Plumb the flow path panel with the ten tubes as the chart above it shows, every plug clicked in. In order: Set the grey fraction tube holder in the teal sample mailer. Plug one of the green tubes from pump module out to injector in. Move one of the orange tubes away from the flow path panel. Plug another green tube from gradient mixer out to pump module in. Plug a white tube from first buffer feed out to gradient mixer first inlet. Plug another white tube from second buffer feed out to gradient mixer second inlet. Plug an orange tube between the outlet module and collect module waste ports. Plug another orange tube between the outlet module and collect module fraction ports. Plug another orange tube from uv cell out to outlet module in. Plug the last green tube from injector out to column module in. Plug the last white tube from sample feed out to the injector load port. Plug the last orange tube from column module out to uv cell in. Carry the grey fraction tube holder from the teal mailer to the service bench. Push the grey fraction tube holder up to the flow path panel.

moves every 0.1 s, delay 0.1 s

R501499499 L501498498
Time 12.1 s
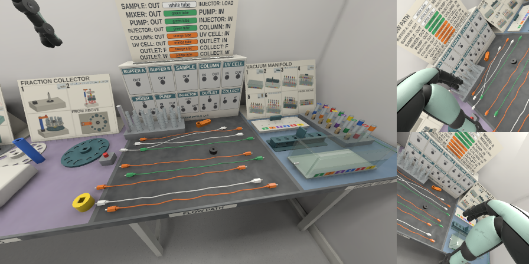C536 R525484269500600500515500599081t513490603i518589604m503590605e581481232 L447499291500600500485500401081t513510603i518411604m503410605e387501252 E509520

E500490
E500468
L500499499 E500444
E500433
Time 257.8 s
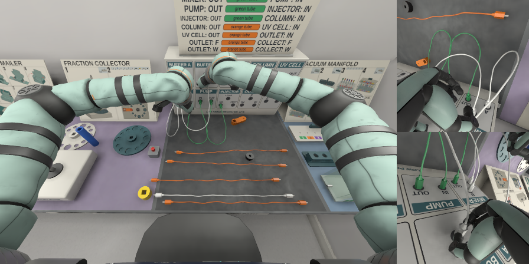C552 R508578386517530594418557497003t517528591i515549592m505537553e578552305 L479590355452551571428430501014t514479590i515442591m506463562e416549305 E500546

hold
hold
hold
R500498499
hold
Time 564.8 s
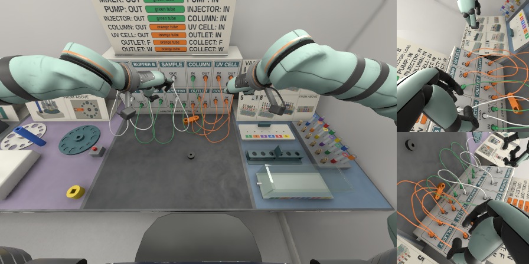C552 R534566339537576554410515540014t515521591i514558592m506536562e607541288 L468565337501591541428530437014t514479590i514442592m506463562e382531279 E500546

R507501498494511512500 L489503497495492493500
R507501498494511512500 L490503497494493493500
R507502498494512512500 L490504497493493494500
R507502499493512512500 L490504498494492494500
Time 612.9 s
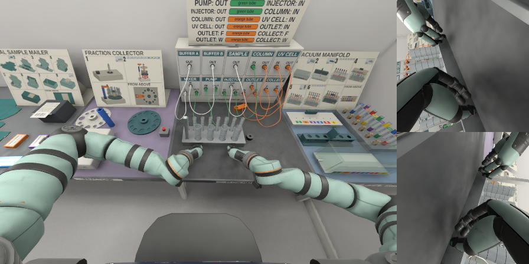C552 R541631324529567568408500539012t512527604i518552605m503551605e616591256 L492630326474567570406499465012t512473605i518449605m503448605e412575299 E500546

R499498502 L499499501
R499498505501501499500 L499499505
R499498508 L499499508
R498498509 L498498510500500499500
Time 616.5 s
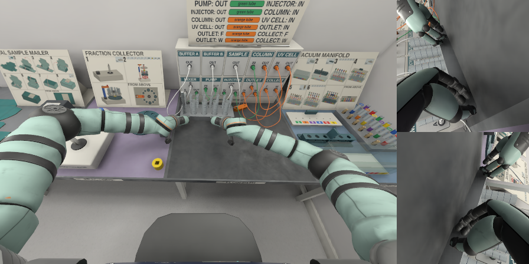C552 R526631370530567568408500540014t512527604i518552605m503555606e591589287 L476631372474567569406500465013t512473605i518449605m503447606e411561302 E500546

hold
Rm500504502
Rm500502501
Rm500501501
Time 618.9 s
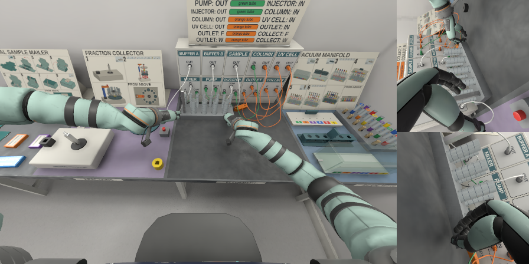C552 R540629366518587546458465584004t512531604i517547605m503548605e592604271 L465599346476576561407501462061t512498605i518425605m503424605e390533288 E500546

R515498501498513512500 L486468486495499499500
R516499501498513512500 L485469486495499499500e488473477
R515499502499513512500 L485469486495498498500e489476476
R515499504499513512500 L486468486495498498500e489479475
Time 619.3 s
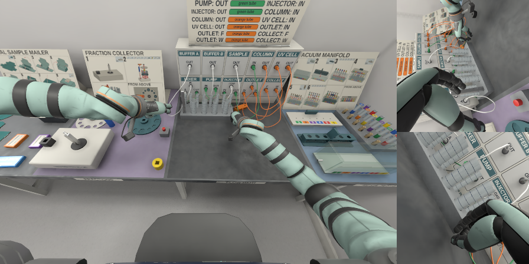C552 R547629367507592540486462591004t512531604i517547605m503548605e590608268 L458584339477581554409500460061t512498605i518425605m503424605e384522278 E500546

R513499510498511510500 L486469486496499498500e490482474
R510500518499507507500 L486471487496499498500
R506500525500504504500 L488474489496499498500
R503499527500502502500 L491479491497499499500
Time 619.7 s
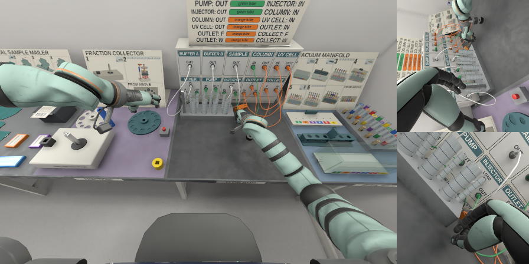C552 R552630375501593537502463593004t512531604i517547605m503548605e586607272 L452572334479585548409501458061t512498605i518425605m503424605e379515267 E500546

R501499524 L493484493497499500500
R501499518 L496489495498499500500
R501499511 L498494497
R500498504
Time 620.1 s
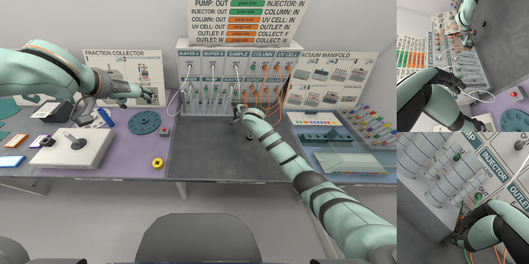C552 R552630383501593537502463593004t512531604i517547605m503548605e583603278 L450568331478586546410500457061t512498605i518425605m503424605e378514263 E500546

L500498498
hold
hold
hold
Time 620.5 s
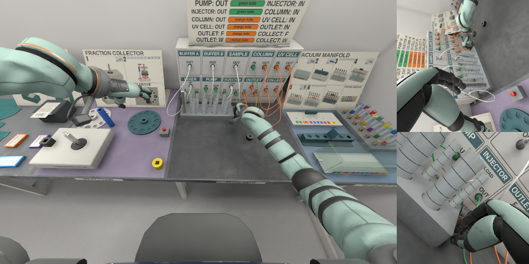C552 R552630384501593537502463593004t512531604i517547605m503548605e583603278 L450568331478586546410500457061t512498605i518425605m503424605e378514262 E500546

hold
R501499499 L502499499
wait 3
R498498499
R495498499
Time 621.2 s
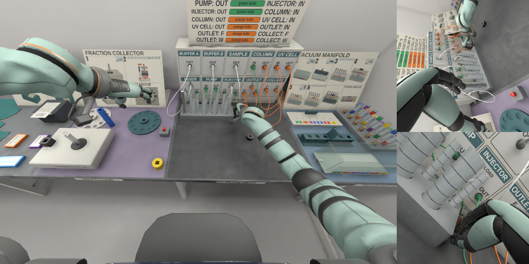C552 R552630384501593537502463593004t512531604i517547605m503548605e583603278 L450568331478586546410500457061t512498605i518425605m503424605e378514263 E500546

R493498499
R492498499
R491498499
R488498499i501501500
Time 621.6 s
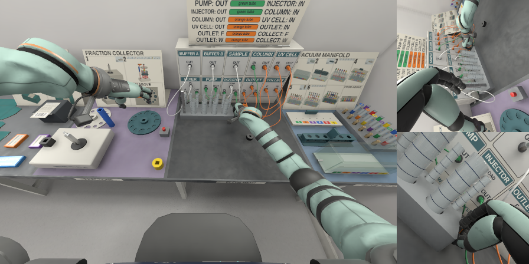C552 R549630384501593537503463593004t512531604i517547605m503548605e581604279 L450568331478586546410500457061t512498605i518425605m503424605e378514263 E500546

R486498499
R484499499e494498504
R483498499
R483498499
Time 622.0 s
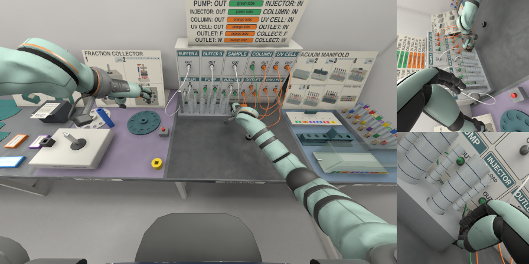C552 R545630384501593537503463593004t513531604i517547605m503548605e578604280 L450568331478586546410500457061t512498605i518425605m503424605e377514263 E500546

R485499499i502501501
R487499499
hold
hold
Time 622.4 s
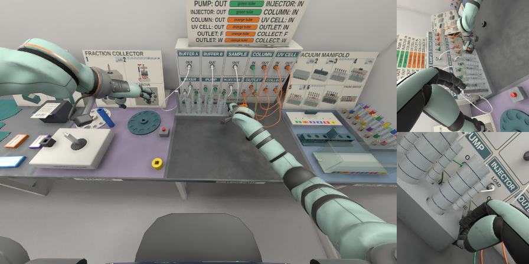C552 R542630384501593537503463593004t513531604i518548606m503548605e576604281 L450568331478586546410500457061t512498605i518425605m503424605e377514263 E500546

hold
hold
hold
hold
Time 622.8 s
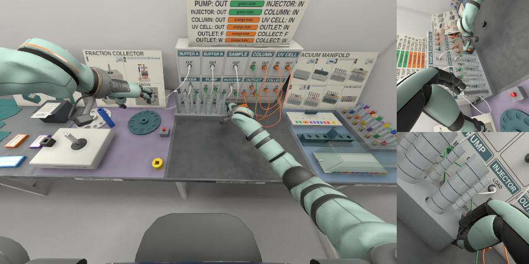C552 R542630384501593537503463593004t513531604i518548606m503548605e576604281 L450568331478586546410500457061t512498605i518425605m503424605e378514263 E500546

hold
R498499499
hold
hold
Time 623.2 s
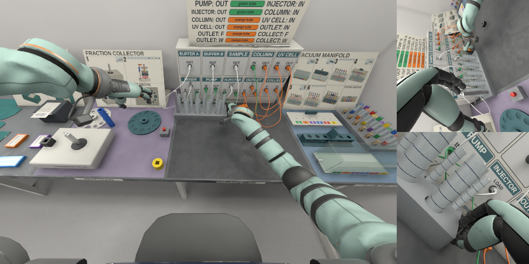C552 R541630384501593537503463593004t513531604i519548606m503548605e576604281 L450568331478586546410500457061t512498605i518425605m503424605e378514263 E500546

Ri499500500
hold
hold
hold
R502494495t500497500i500503499m500503500
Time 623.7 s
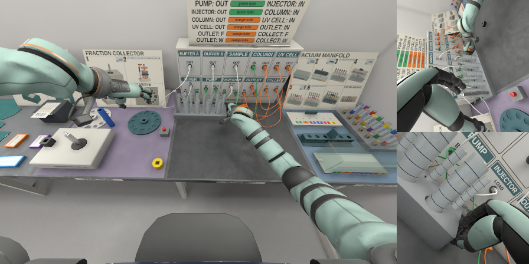C552 R541630384501593537502463593004t513531604i518548606m503548605e577604281 L450568331478586546410500457061t512498605i518425605m503424605e378514263 E500546

R503488490t500492500i500509499m500508500
R503480483t500487500i500514499m500513500
R503471476t500483500i500517500m500516500
R503464471t500482500i500517501m500518500
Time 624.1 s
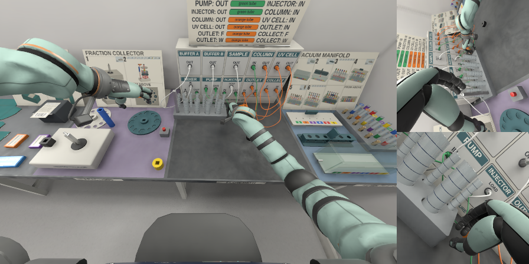C552 R542624378501593537502463593024t512522605i518558605m503558605e580606277 L450568331478586545410500457061t512498605i518425605m503424605e378514263 E500546

R502459468500499499500t500484500i500514501m500515500
R502458467500497497500i500509500e510500494
R503458467499494496500e512497497
R503461468499490493500e514494500
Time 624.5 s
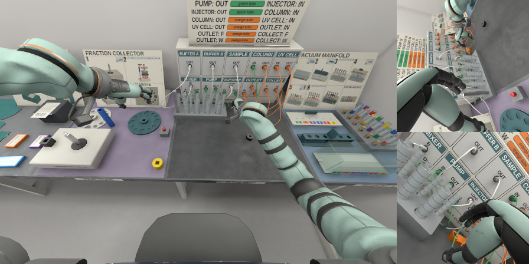C552 R543605363502593538496463593059t512504605i518575605m503575605e584607273 L450568331478586546410500457061t512498605i518425605m503424605e378514263 E500546

R504465471499487491500m500501500e517490502
R504471475499486490500
R504475478498485490500
R504478480498485489500
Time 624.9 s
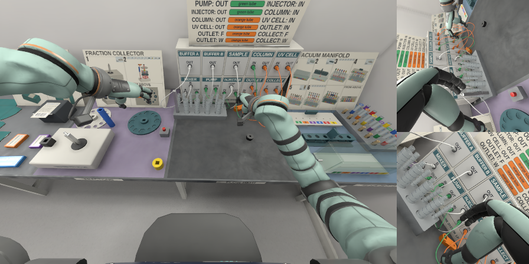C552 R545592352508592537472466590060t512503605i518576605m503576605e592602274 L450568331478586546410500457061t512498605i518425605m503424605e378514263 E500546

R503480481499485489500
R503481482499485490500
R503481482498485490500
R504481482498485490500
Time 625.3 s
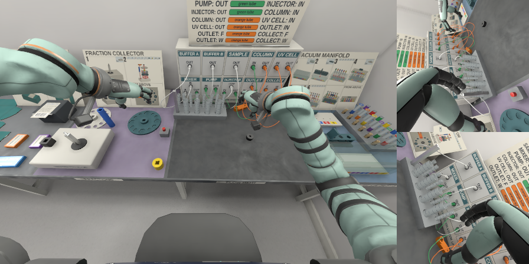C552 R546584344514591538448474581060t512503605i518576605m503576605e599595276 L450568331478586546410500457061t512498605i518425605m503424605e378514263 E500546

R504481483499485490500
R503481483499485490500
R503481482498485490500
R504481482498485490500
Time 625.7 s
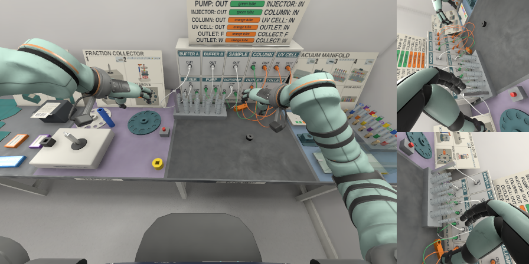C552 R548576337520589541427485567060t512503605i518576605m503576605e606585277 L450568331478586546410500457061t512498605i518425605m503424605e378514263 E500546

R504481483499486491500
R503483484499487491500e508482503
R502486486499488492500
R502489490499492495500
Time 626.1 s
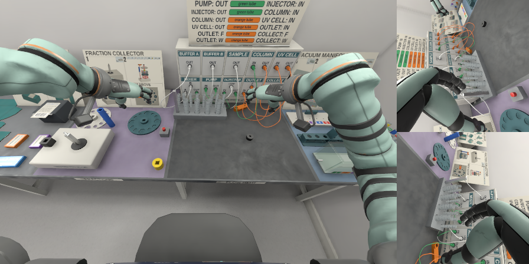C552 R549570331523587544415496552060t512503605i518576605m503576605e611577278 L450568331478586546410500457061t512498605i518425605m503424605e378514263 E500546

R501493493499495497500
R501496496
hold
hold
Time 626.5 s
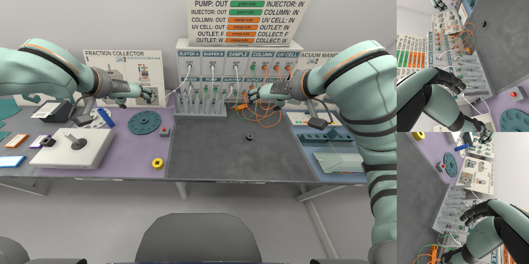C552 R550568329524586544412500547060t512503605i518576605m503576605e612574278 L450568331478586546410500457061t512498605i518425605m503424605e378514263 E500546

hold
hold
hold
hold
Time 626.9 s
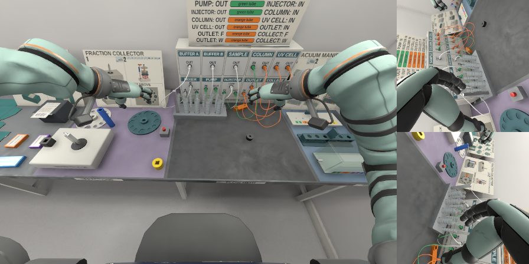C552 R550568329523587544412500547060t512503605i518576605m503576605e612574278 L450568331478586546410500457061t512498605i518425605m503424605e378514263 E500546

hold
hold
R500498499
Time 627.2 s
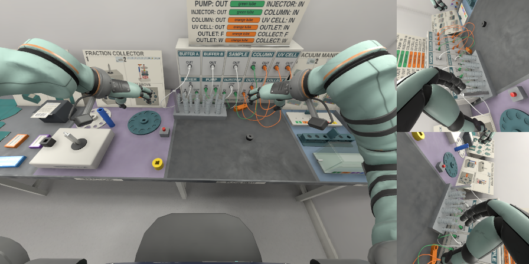C552 R550568329523587544412500547060t512503605i518576605m503576605e612574278 L450568331478586546410500457061t512498605i518425605m503424605e378514263 E500546

done
